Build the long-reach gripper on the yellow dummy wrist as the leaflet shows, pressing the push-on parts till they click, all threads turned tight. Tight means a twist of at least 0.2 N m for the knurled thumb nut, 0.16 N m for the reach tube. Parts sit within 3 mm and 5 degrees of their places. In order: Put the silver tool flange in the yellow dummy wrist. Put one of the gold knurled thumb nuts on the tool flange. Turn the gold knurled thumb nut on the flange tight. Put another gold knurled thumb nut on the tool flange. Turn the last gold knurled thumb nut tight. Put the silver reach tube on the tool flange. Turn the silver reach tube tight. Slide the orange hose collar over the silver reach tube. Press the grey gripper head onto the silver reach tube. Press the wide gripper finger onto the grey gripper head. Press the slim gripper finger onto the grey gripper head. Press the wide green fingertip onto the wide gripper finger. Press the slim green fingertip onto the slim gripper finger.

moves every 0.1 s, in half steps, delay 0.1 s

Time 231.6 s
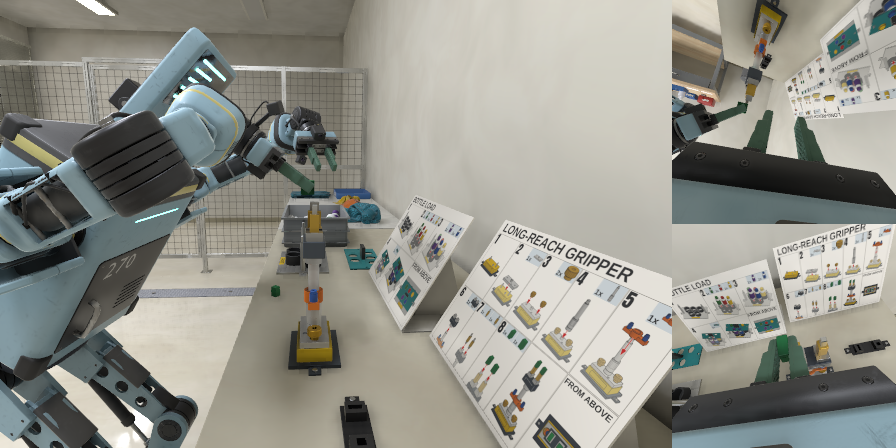C512 R491521439580560507509499400014e446506360 L498512488531557424592500538032e433509584

R515510484
R505510495
R500508500
R500508500
R500510500
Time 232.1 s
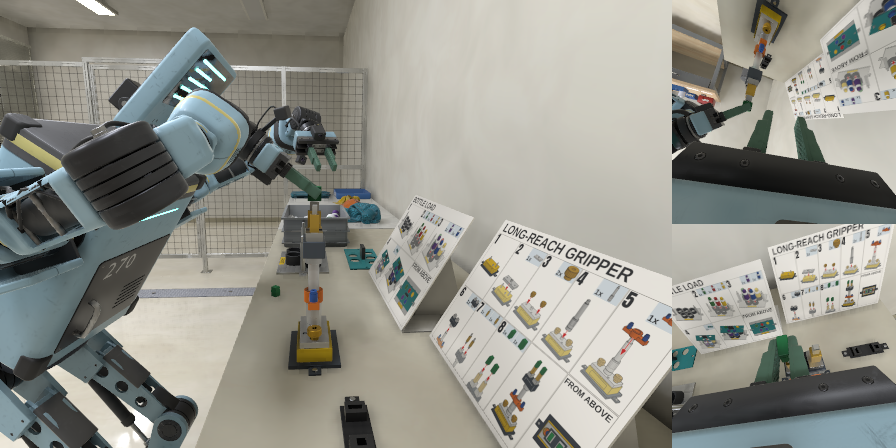C512 R494524436580560506509499400014e446508357 L498512488531557424592500538032e433509584

R500510500498500502500
Re498494500
R500502500500500500500
hold
hold
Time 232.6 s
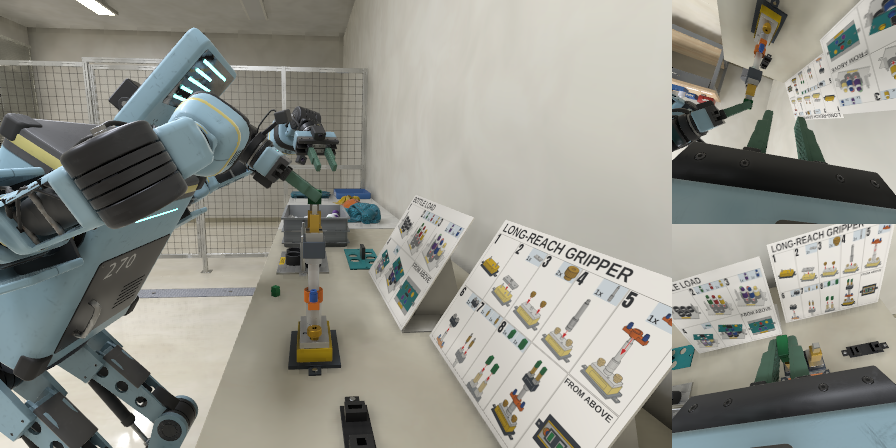C512 R494525436579560506509499400014e445508357 L498512488531557424592500538032e433509583

R500506500
R500514500
R502522500
R504528499
R506524499
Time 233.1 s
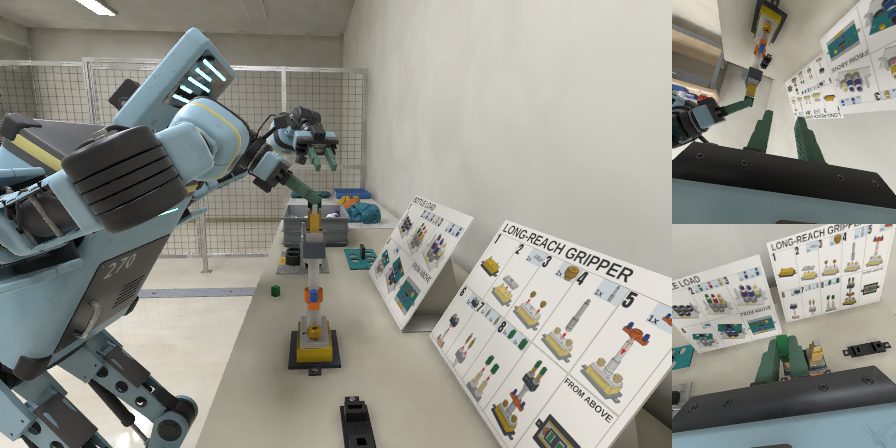C512 R494527436580560507509499400014e446510356 L498512488531557424592500538032e433509583

R506526499
hold
R506518499
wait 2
R503514496
R501510496500500500500
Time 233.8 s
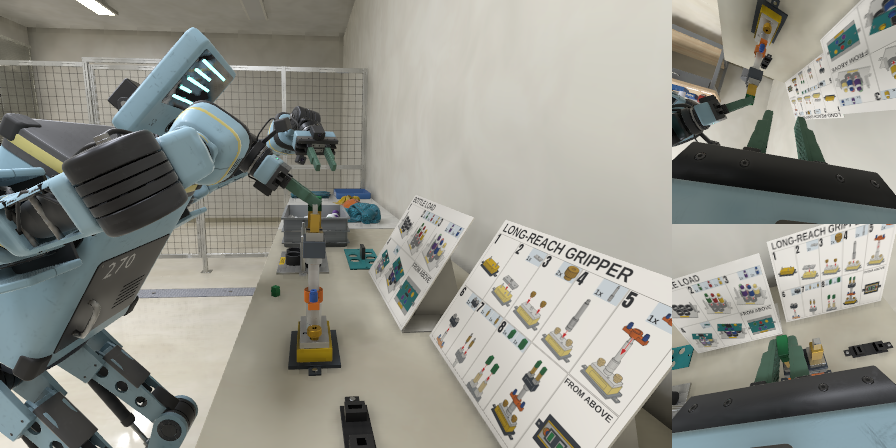C512 R494528436580560507509499400014e446511356 L498512488531557424592500538032e433509583

R498504498
R496500497500500498514
hold
hold
hold
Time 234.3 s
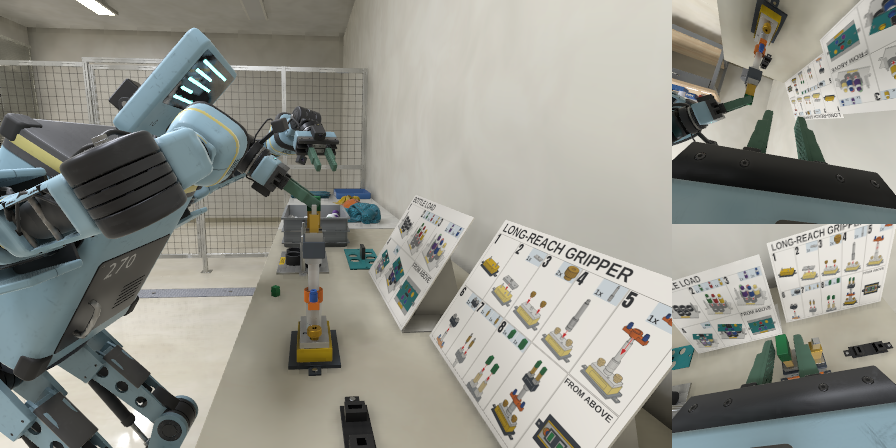C512 R493528436581558507509499400028e446511356 L498512488531557424592500538032e433509583

R500498500
R494496499
R488490500
R478484500
R468478499
R464474498
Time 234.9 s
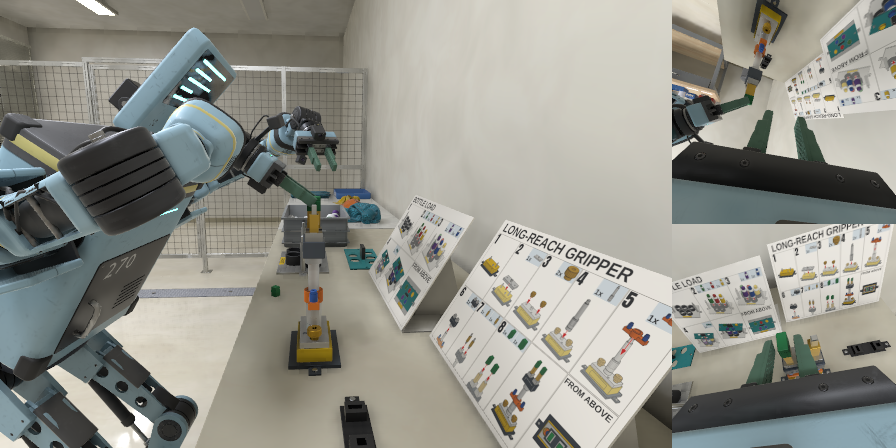C512 R490526436581558507509499400028e445509355 L498512488531557424592500538032e433509583

R466476498
R474482500
R484488499
hold
hold
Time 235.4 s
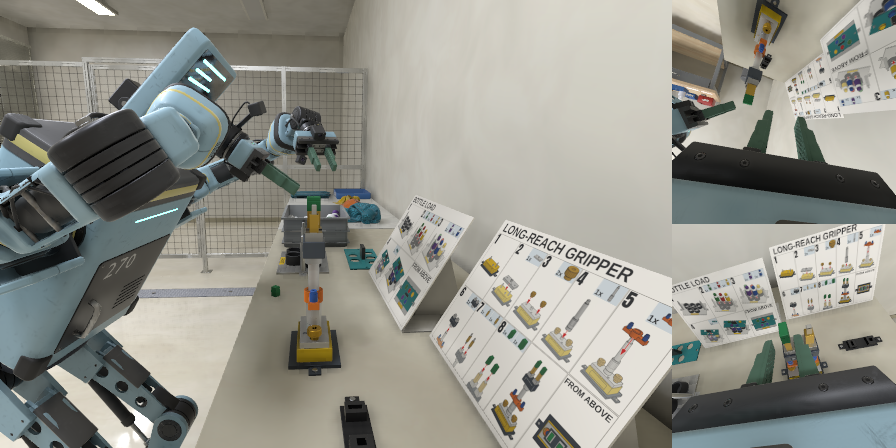C512 R483521435581558507509499400028e444506355 L498512488531557424592500538032e433509583

R500500500
Re496494497
hold
hold
R498508510500496500500
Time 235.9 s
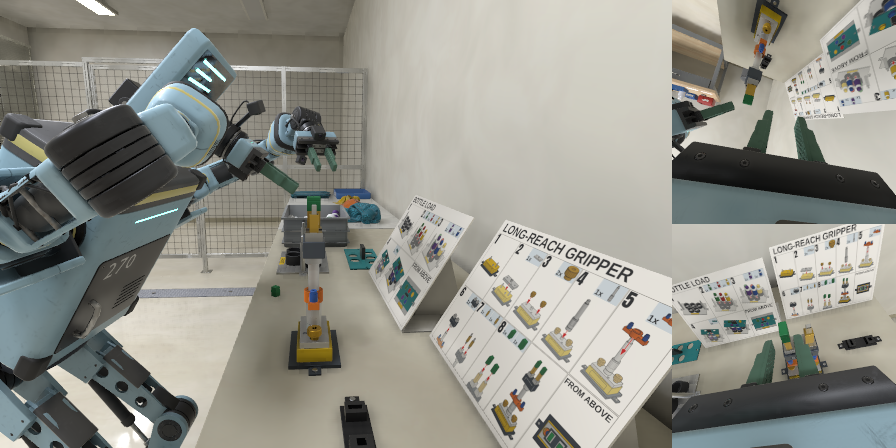C512 R483521435581558507509499400028e443505355 L498512488531557424592500538032e433509583

R494520523500490500507
R486540544500484502500
R479554561500478502513
R478564571500472502500
R475572577500470502518e527536533
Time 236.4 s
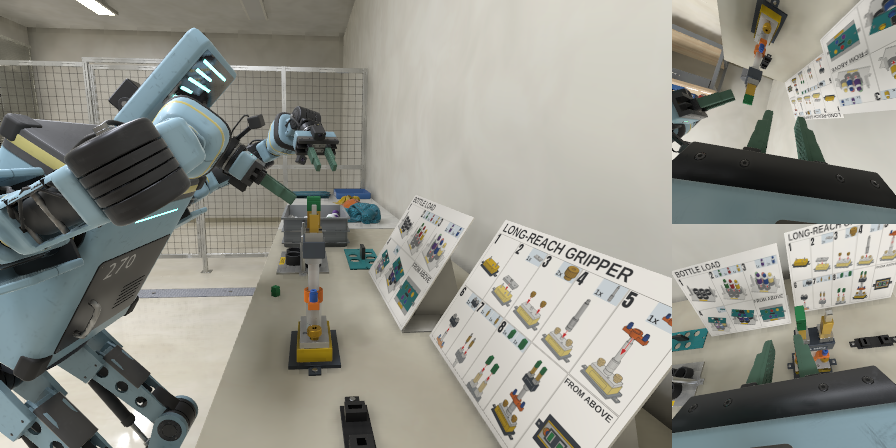C512 R480528444579559516520499402028e447508359 L498512488531557424592500538032e433509583

R474576579500470502500e526536537
R474578579499470504521e526542537
R475578575499470504500e523546541
R475578573498470502504e520546538
R475578573498470502500e519550544
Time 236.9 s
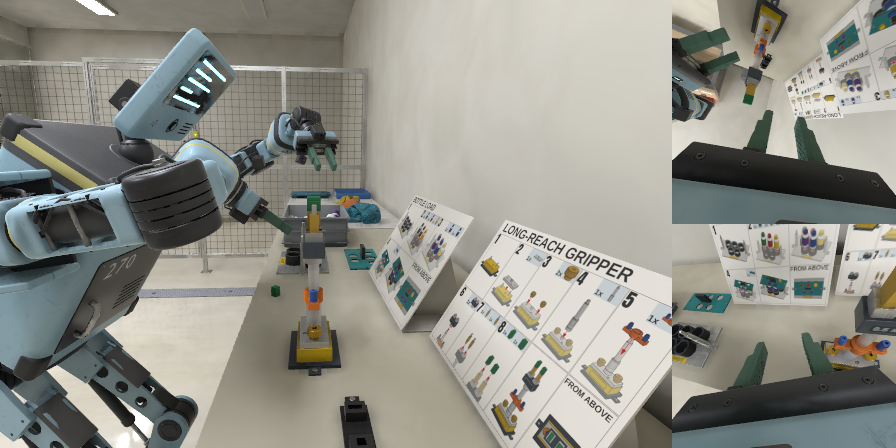C512 R473548464570561536546500411049e453519369 L498512488531557424592500538032e433509583

R473580574500472502500e517548543
R473580573500472502500
R474580571500472502503
R474584569500472502500
R476582567500472502500e503552541
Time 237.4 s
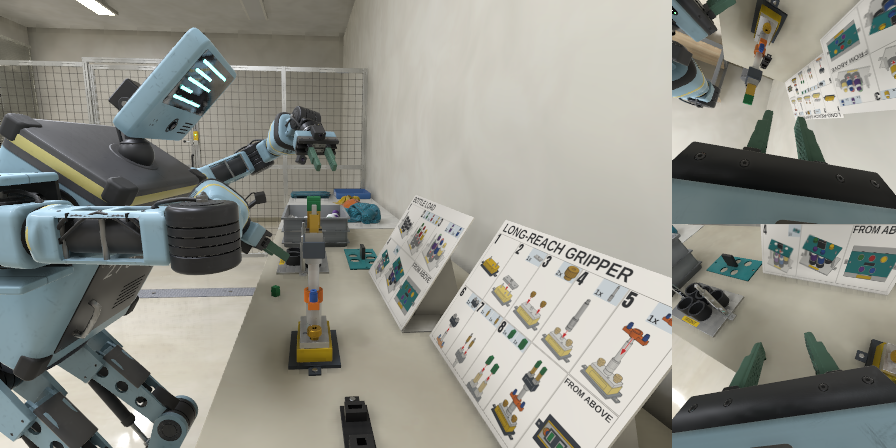C512 R465569484557563552568499426056e458533381 L498512488531557424592500538032e433509583

R477576563500474502500e501542539
R481568553500478502500e500536536
R485552538500484502500
R492532525500490500500
R494516511
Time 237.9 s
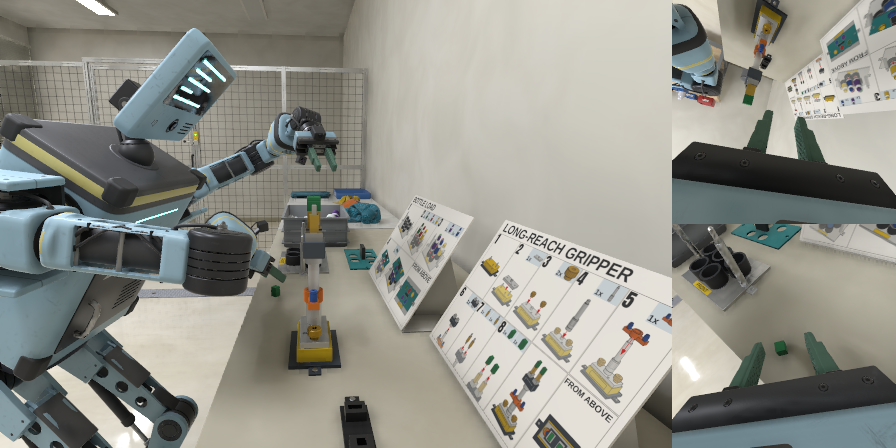C512 R459588499544564563582500442056e458544390 L498512488531557424592500538032e433509583

hold
hold
hold
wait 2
R502506502498498500497
R501514506498498500489
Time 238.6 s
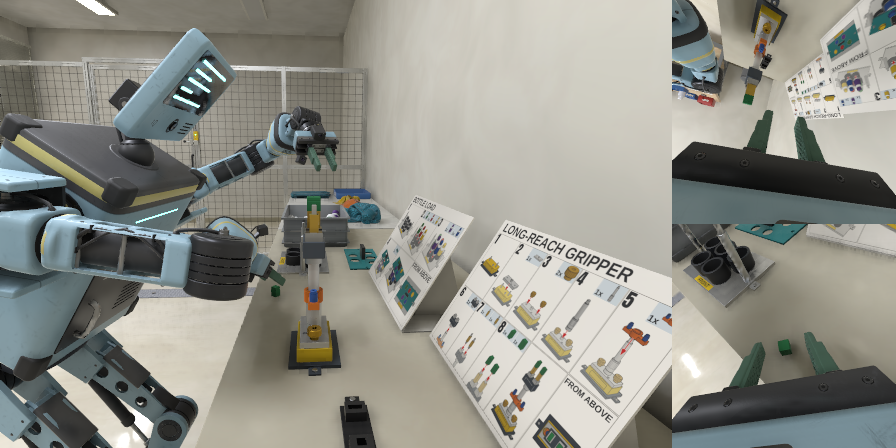C512 R459591501543564563583500444056e458546392 L498512488531557424592500538032e433509583

R500524510500498500500
R502532511500498500493
R506534511
R507530509e497516508
R505520507e499506506
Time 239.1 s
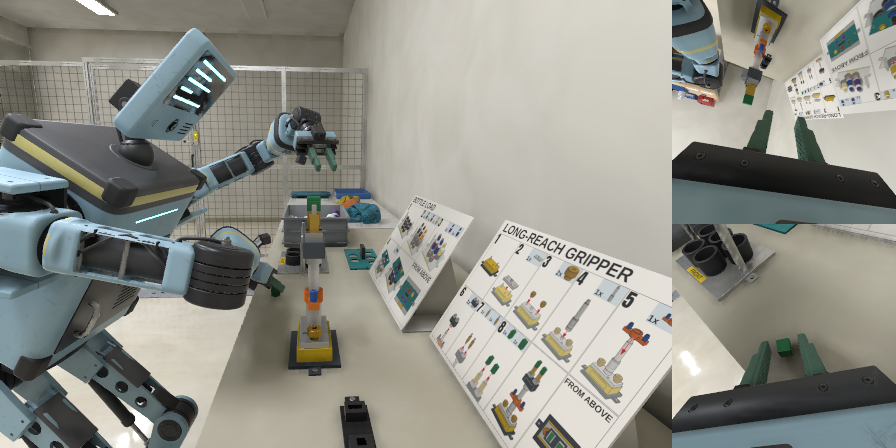C512 R460597503542565564584500445038e457550393 L498512488531557424592500538032e433509583

R501512504
hold
R500502500500500500497
R500500500500500500462
hold
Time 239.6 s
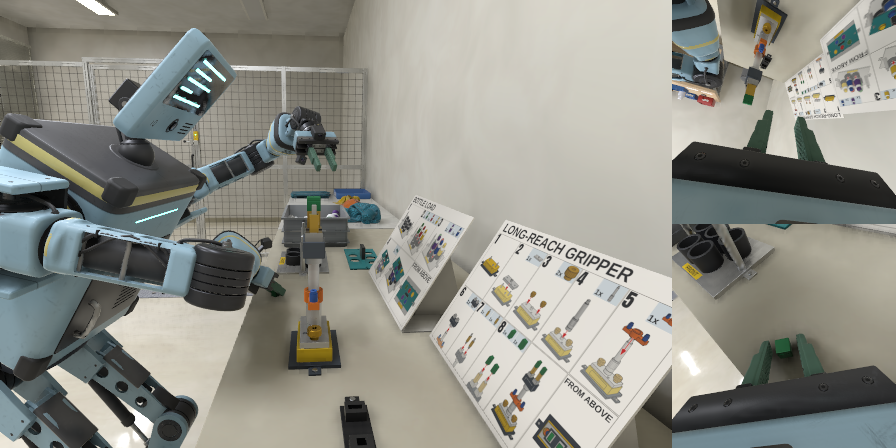C512 R460600504542564564584500445021e457551395 L498512488531557424592500538032e433509583

hold
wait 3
R500492500
R500482498
R503464492500498500500
R506446487500496500500e508456479
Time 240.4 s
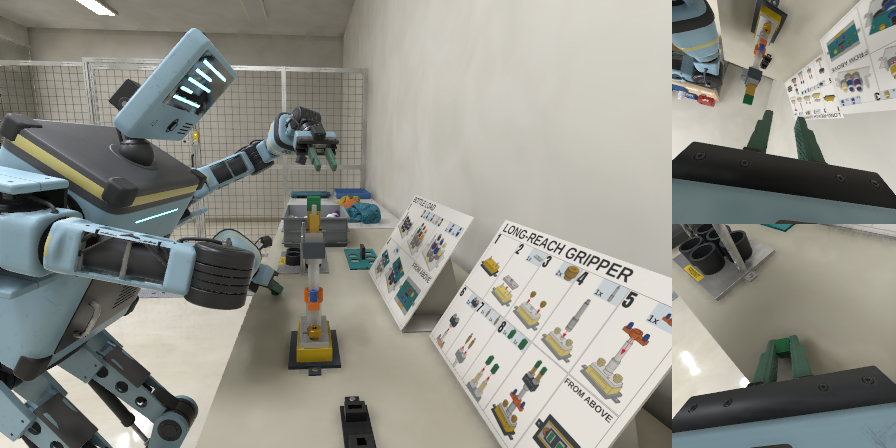C512 R460598504542564564584500445018e457550394 L498512488531557424592500538032e433509583

R511428473502494500500e506438463
R513416462502492500500
R516408454500488500500
R517406450500488502500e490414429
R517402448500488502500
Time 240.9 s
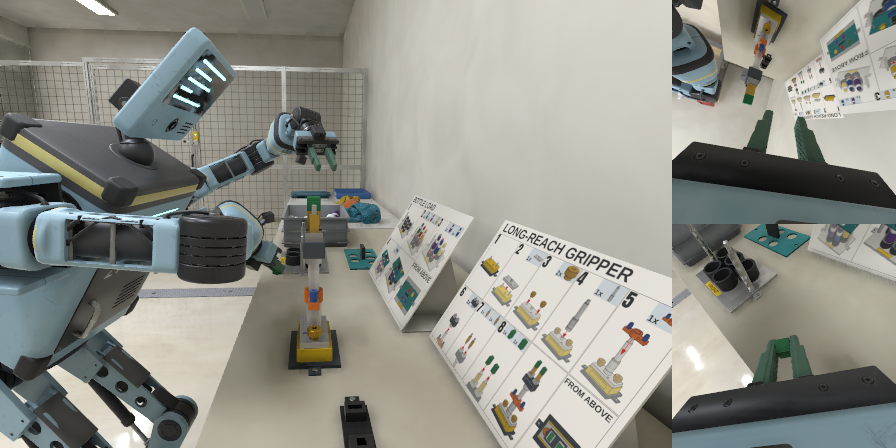C512 R463579496538564567587500451018e458535383 L498512488531557424592500538032e433509584

R517402448500488500500
R517404446500488500500e469430434
R519404447502488500500e463434433
R519404447502488500500
R517406446500488500500
